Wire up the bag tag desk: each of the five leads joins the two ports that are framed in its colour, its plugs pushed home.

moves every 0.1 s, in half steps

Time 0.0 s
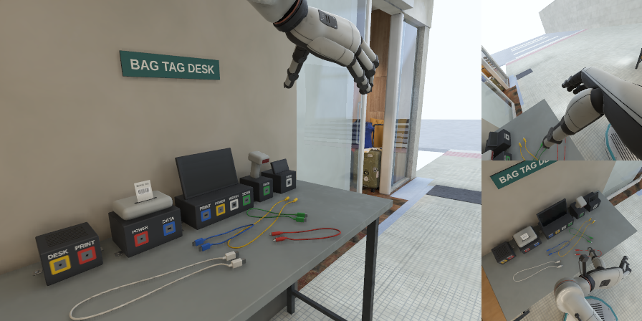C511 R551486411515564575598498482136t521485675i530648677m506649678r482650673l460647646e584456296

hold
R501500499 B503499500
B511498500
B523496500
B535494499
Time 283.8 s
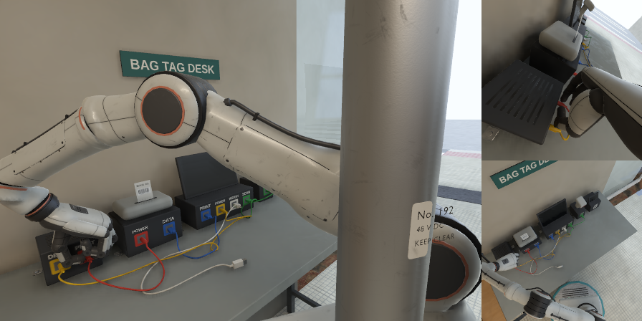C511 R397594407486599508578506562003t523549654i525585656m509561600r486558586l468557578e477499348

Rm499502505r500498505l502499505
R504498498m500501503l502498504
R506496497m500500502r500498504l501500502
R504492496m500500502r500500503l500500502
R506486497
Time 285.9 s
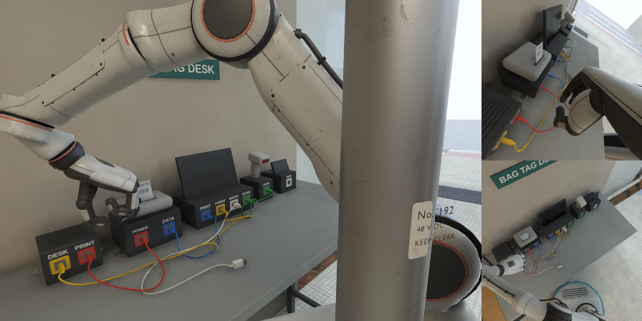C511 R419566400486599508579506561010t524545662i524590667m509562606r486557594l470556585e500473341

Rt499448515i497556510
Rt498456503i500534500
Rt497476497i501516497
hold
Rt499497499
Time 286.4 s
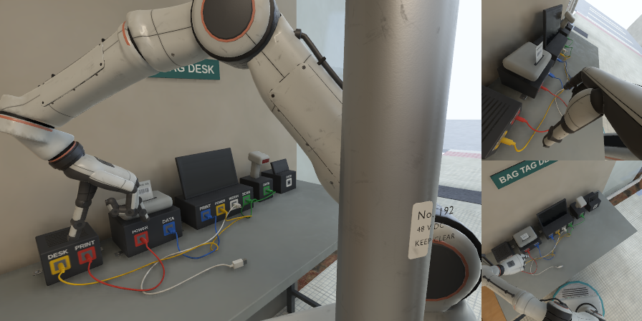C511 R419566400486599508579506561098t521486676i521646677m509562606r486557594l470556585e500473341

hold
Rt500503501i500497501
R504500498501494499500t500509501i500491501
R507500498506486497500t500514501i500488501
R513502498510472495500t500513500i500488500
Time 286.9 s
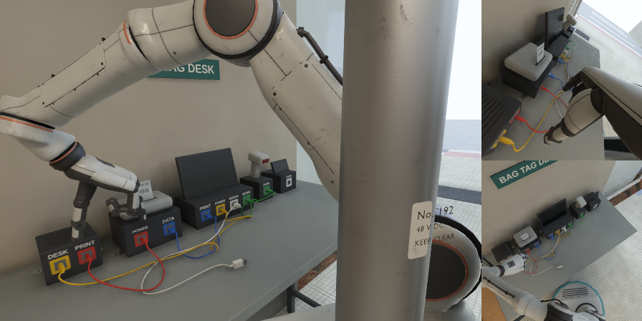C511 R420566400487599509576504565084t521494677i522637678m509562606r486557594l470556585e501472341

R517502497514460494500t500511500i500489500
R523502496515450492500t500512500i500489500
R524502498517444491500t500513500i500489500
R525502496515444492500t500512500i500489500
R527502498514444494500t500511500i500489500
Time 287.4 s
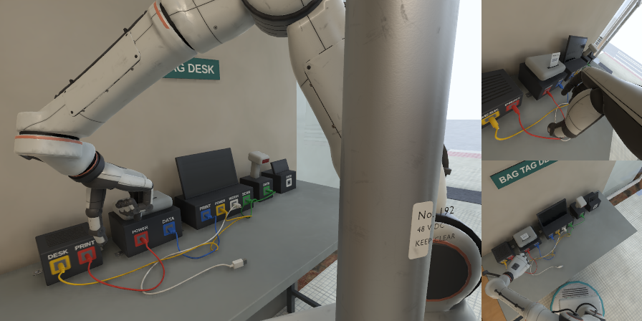C511 R425567400488598516538489592056t521513677i522619678m509562606r486557594l470556585e515463335

R530502500513442495500t500510500i500489500
R530502500511444497500t500510500i500488500
R533504500510444498500t500509500i500488500
R535504500508444500500t500509500i500487500
R538504500506444500500t500510500i500487500
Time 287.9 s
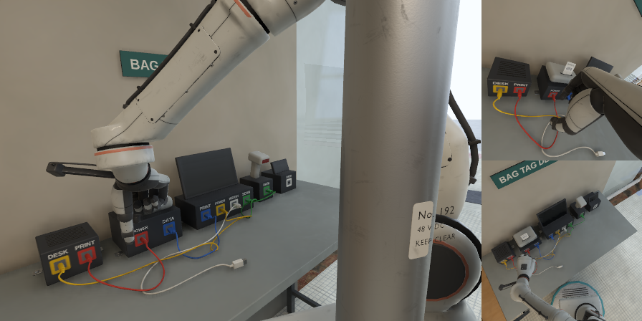C511 R431568400483597518489480597034t521527677i522602678m509562606r486557594l470556585e536457331

R538504500503446500500t500510500i500487500
R540504502501448499500t500511500i500487500
R541504503499448499500t500511500
R540504504499450499500t500511500i501493500
R541506506500448497500t500511500
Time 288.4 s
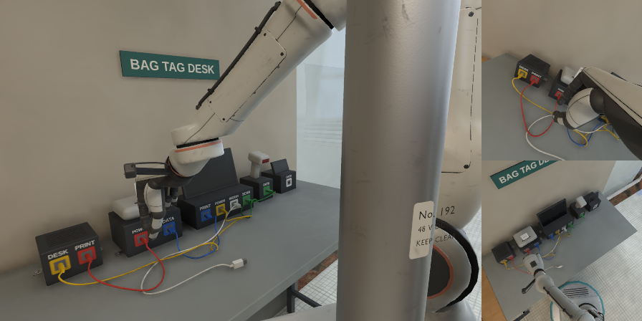C511 R442569399476597508439479577007t521545677i522583679m509562606r486557594l470556585e552455326

R540506504500448497500t500504499i501492498m500499499r500500499l500500499
R537504504499448499500t501516494i503481493m500499496r500500496l500500497
R537506504497448497500t500503500i500501500m499500500r500500501l500499500
R536506506494450495500t501508498i501496498m500500499r500500499l500500499
R534506507491448492500t500500501i499502501m500500495r500500496l501501496
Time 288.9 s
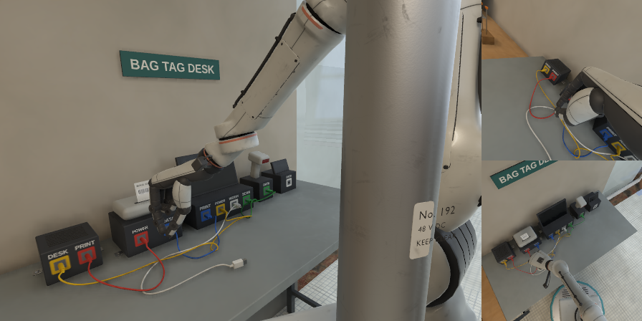C511 R451570399478597497411481542000t522555675i524575677m509562604r486557593l470555584e550455327

R531506507490446490500t500497501i499505501m500500501r500500501l500500501
R527506506491446489500t500498501i500503501m500500502r500500502l500500502
R524506506493442488500t499498501i499505501r500500503
R521506504494442486500t500499501m500500502r500500501l501500501
R520506505497442486500m500500501
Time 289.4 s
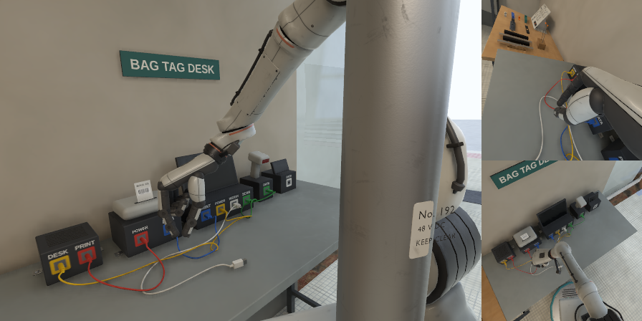C511 R461572399495598482401493487000t521553677i523580678m509562605r486557593l469556584e540458344

R517504502498442484500
R513504501498442484500
R511504500498444484500
R511506500499444483500
R510506498499444483500
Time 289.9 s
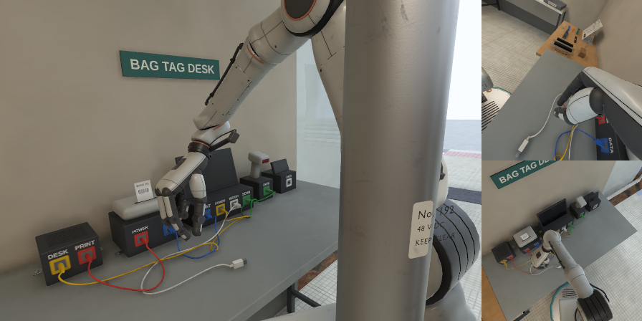C511 R467572399518597485422505438000t521553677i523580678m509562606r486557594l470555584e530463356

R508504497499442483500
R510504495499444480500
R510506495498444479500
R510508495499444477500
R511508494498446476500
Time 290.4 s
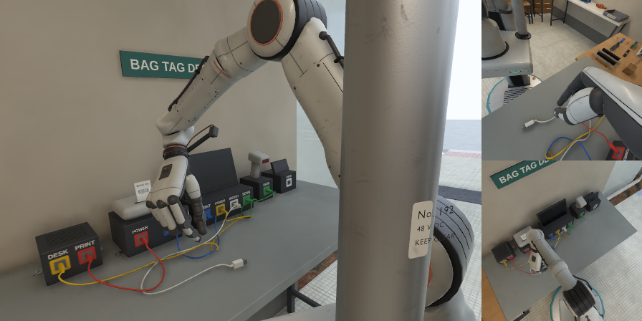C511 R472573399539592501467515407000t521553677i523580678m509562606r486557594l470555584e517470362

R511506491496448475500
R510508493495448473500
R511512494495448470500
R514516494493450469500
R514520494493460472500
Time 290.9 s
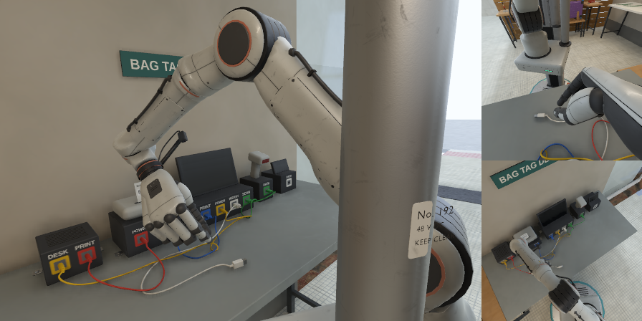C511 R476575399556580520519511402000t521553677i523580678m509562606r486557594l470555584e503477361

R513524498494470475500
R510520501495486485500
R506516500
hold
R501502499500500500500
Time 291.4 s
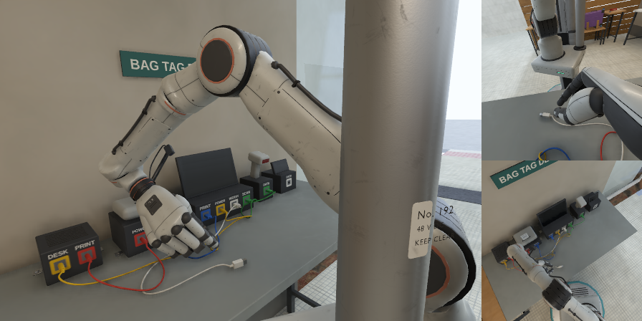C511 R478579399562574525533505406000t521553677i523580678m509562606r486557594l470555584e498482362

hold
hold
hold
hold
R516512507t500494499i499506500
R532528513t500491499i499509500
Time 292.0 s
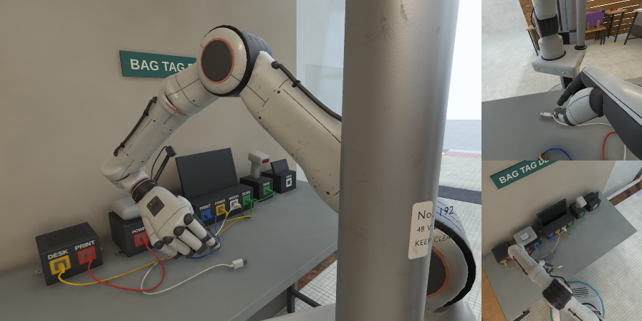C511 R480581400562574526533505406001t521550676i522583678m509562606r486557594l470555584e498482362

R550544520t500492500
R560556524500498500500
R549556518
R529550510
R511538502501498501500
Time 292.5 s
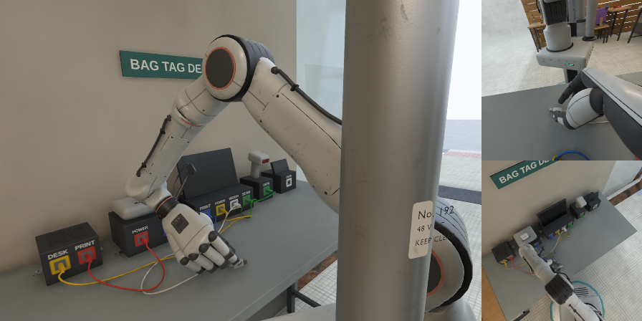C511 R491594404563574526534504406010t521544677i522589678m509562606r486557594l470555584e499484367

R503530500
R500518500
R500510500499498501500
hold
hold
hold
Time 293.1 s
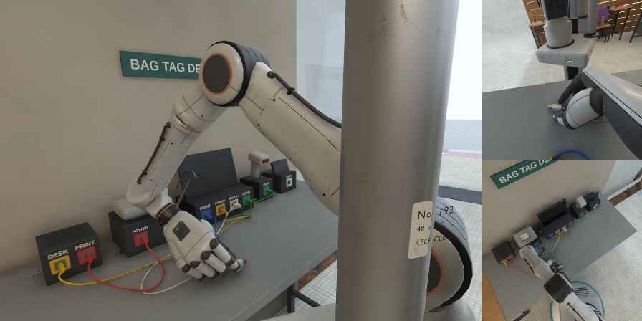C511 R491598404562574526535504406010t521544677i522589678m509562606r486557594l470555584e498486368

hold
hold
R503504500
R503506500
R501500499
hold
hold
R501500501
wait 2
R503502500t500503500i500500501
R503504500t500507500i500497501
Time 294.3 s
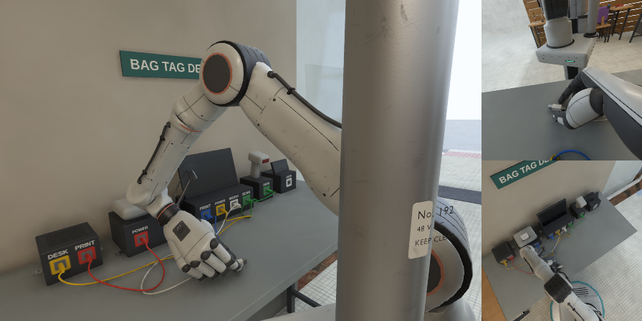C511 R491598404562574526535504406010t521544677i522588678m509562606r486557594l470555584e498486368

R503504500i500496500
R503506500t500505500i500494500
Rt500505500i500493500
Rt500505500i500494500
Rt500501500i500497499
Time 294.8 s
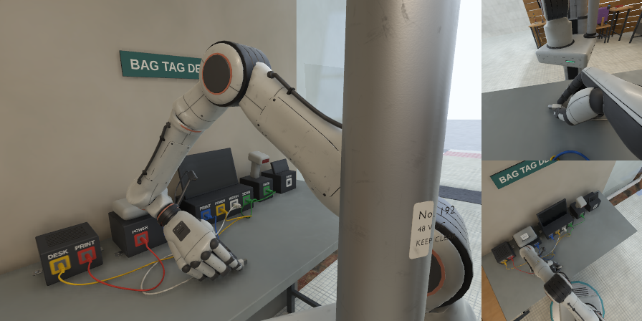C511 R492598404562574526535504406000t521552677i523584679m509562606r486557594l470555584e498486368

Rt501512496i502485495m500500498r500501498l500500499
Rt502525490i504473489m500499495r500500496l500500496
Rt503534485i506465484r500500496l501501496
Rm500500495r500500496l501501496
Ri507465484m500500495r500500496l501501496
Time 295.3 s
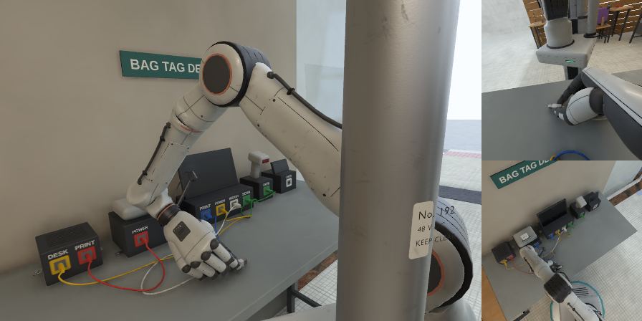C511 R492598404562574526535504406000t522554676i524582678m509561600r486557589l470556580e497486368

Rr500500496
Rm500500496r500501496l500501497
Rt504532486m500500496r500501496l500501497
R501500501
R501492501m500500496r499501497l500501497
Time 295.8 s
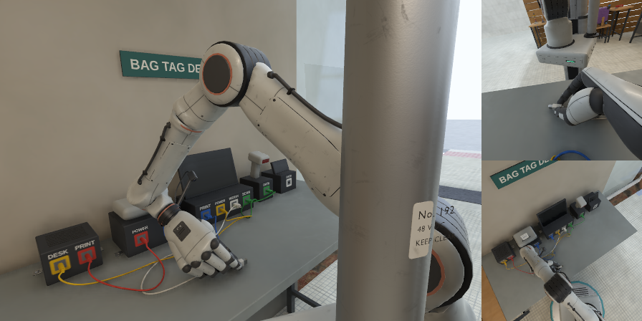C511 R492598404562574526535504406000t521554676i522581678m509562594r486558583l470558575e498486368

R501474501t503530488i506468486m500501496r499501497
R501452501t503523492i505475490m500501496r499501497l500501497
R500426514500494500500t502515495i503482494m500501496r500502497l500501498
R501414525500488500500m500502498
R501430525500488500500t502520493i502478492r500502499
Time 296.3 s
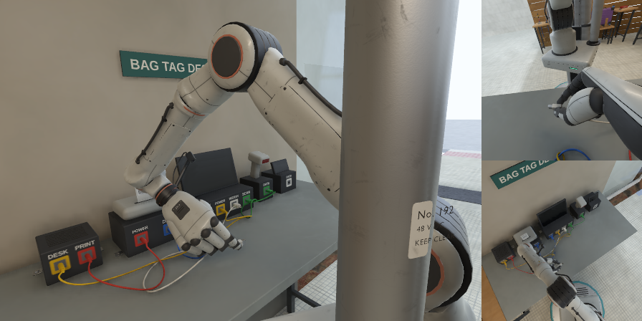C511 R491583407560574529539505408000t522553676i523582679m509564588r486560579l469559572e503480364

R502458518500492497500t502524491i504474490r499502500
R502484510t503527490i505471488
Rt503530488i506468486m500500501l500500501
Rt504533486i507465484
hold
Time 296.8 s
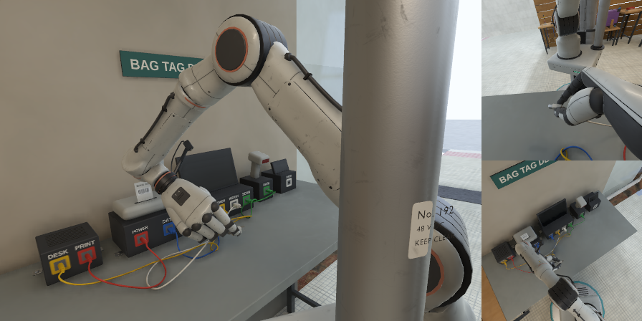C511 R491578410560574531543504410000t521554676i523581678m509564589r485561579l468559572e504478363

hold
hold
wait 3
B501498500
B504493500
B508485500
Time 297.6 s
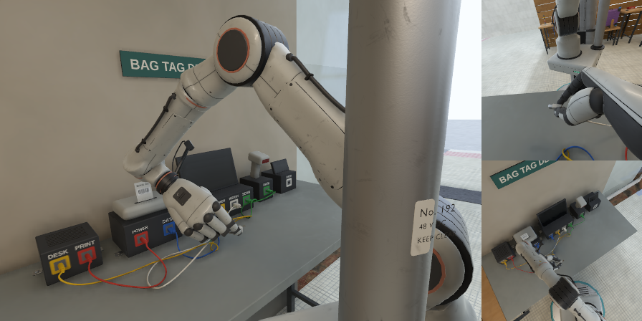C511 R493578412560574532543504410000t521554676i523581678m509564589r485561579l468559572e505478364

B512476500
Rt503530488i506468486l501500500 B516468500
R503502500t503523492i505475490m500500499r500501499l501501499 B520461500
Rt502516495i503482494m500500498r500501498 B523456500
Rt501515495i502483494m500500499r500500499 B526451500
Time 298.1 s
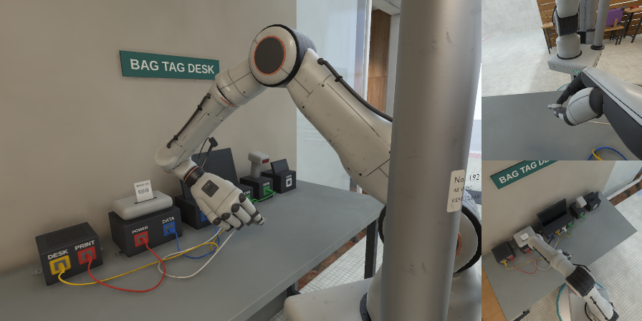C511 R508578424560574532543504410000t522553676i524581679m509564588r485562578l468560571e520479377

Rt501515495l501499500 B528445501
Rm500500501 B530442501
B531440500
B532438500
B532438500
